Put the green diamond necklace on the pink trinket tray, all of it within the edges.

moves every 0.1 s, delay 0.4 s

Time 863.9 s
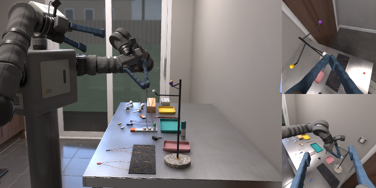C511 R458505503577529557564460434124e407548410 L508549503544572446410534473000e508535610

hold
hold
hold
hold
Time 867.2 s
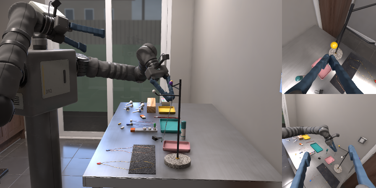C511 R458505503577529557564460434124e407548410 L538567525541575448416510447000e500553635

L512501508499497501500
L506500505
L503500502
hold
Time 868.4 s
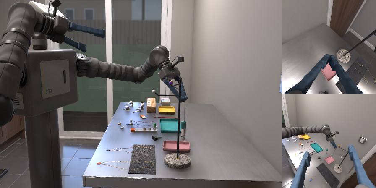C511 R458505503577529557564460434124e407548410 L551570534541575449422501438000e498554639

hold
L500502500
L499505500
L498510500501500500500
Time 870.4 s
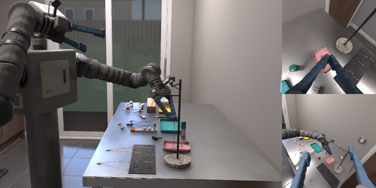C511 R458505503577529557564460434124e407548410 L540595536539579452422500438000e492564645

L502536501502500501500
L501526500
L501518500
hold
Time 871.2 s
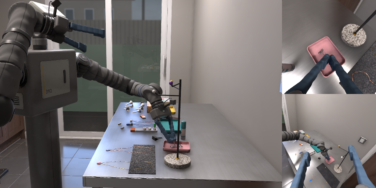C511 R458505503577529557564460434124e407548410 L540621536536582455422500438000e488574643

hold
hold
hold
hold
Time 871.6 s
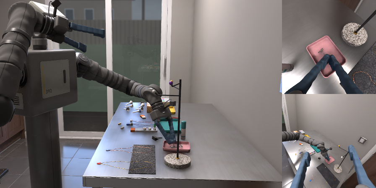C511 R458505503577529557564460434124e407548410 L540622536536582455422500438000e488575643

hold
hold
hold
L500499501
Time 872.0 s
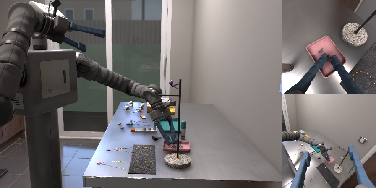C511 R458505503577529557564460434124e407548410 L540622536536582455422500438028e488575643

L498494503
L495485506
L491472511
L487462515
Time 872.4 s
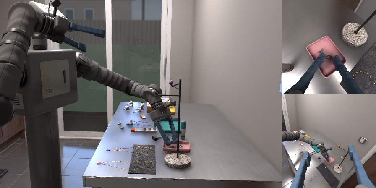C511 R458505503577529557564460434124e407548410 L540622536536582455422500438030e488575643

L485456519
L485457518
L488465515
L492475510
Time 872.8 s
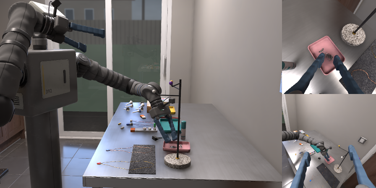C511 R458505503577529557564460434124e407548410 L539617537536582455422500438030e488573645

L495487506
hold
hold
hold
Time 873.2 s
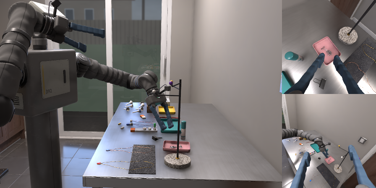C511 R458505503577529557564460434124e407548410 L534604543536582455422500438030e487565652

hold
hold
hold
hold
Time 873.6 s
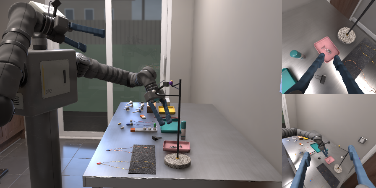C511 R458505503577529557564460434124e407548410 L533600545536582455422500438030e487563653

hold
hold
hold
hold
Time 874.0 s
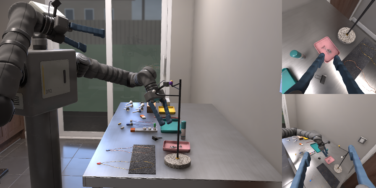C511 R458505503577529557564460434124e407548410 L533600545536582455422500438030e487563653

hold
hold
hold
hold
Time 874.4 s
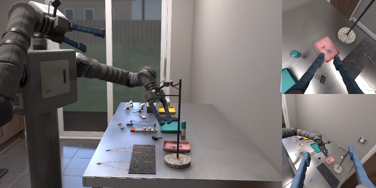C511 R458505503577529557564460434124e407548410 L533600545536582455422500438030e487563653

hold
hold
hold
hold
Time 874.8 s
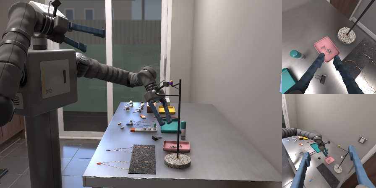C511 R458505503577529557564460434124e407548410 L533600545536582455422500438030e487563653

hold
hold
hold
hold
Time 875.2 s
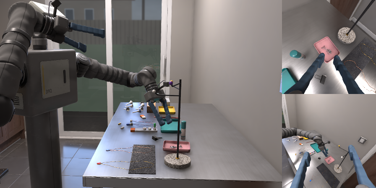C511 R458505503577529557564460434124e407548410 L533600545536582455422500438030e487563653

hold
hold
hold
hold
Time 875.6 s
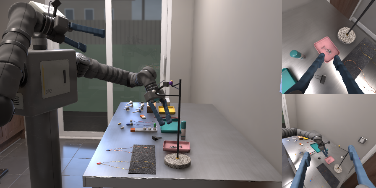C511 R458505503577529557564460434124e407548410 L533600545536582455422500438030e487563653

hold
hold
hold
hold
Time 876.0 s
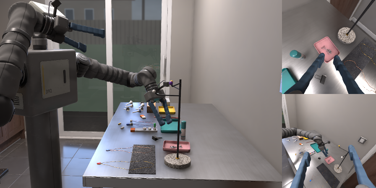C511 R458505503577529557564460434124e407548410 L533600545536582455422500438030e487563653

hold
hold
hold
hold
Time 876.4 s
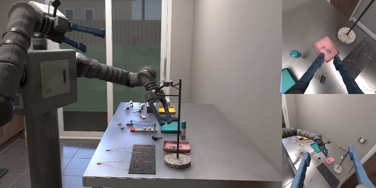C511 R458505503577529557564460434124e407548410 L533600545536582455422500438030e487563653

done
